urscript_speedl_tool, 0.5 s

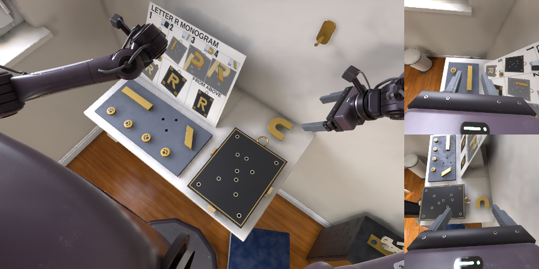R 296 630 367, -45 83 34, 60 -1 80, 96. L -237 632 565, -50 75 42, 65 0 76, 46. Base. Camera 906, -2 90 44, 100 2 0

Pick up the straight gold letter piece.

speedl(in_tool([-0.034, 0.000, 0.050, 0.00, 0.00, 0.00]), a=5) # right
rq_move(32) # right
speedl(in_tool([-0.039, 0.000, 0.046, 0.00, 0.00, 0.00]), a=5) # left
rq_move(148) # left
set_base([0.000, 0.000, 0.000])
